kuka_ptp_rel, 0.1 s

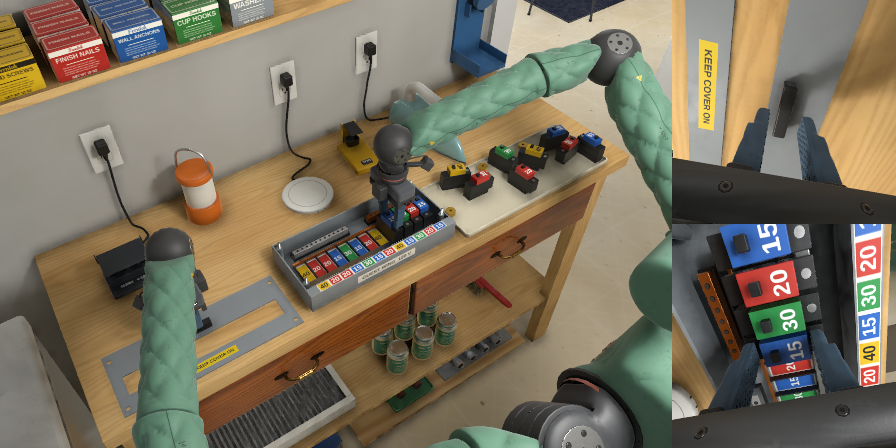R joints 117 19 -109 103 -67 76 -11, 695 83 72, 0 0 -100, -100 3 0, 49. L joints 126 73 -122 100 -80 91 -68, 714 587 54, 0 0 -100, 100 -4 0, 28. Torso joints 511. Base. Camera -67 719 1066, 59 -37 -72, -56 -83 -3

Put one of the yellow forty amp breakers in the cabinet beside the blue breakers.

R: PTP_REL {A1 0.08, A2 2.01, A3 1.01, A4 0.40, A5 -0.08, A6 1.64, A7 -5.98}
R: GRIP(56.2)
L: PTP_REL {A1 0.01, A2 -0.05, A3 0.01, A4 0.01, A5 0.01, A6 0.02, A7 0.06}
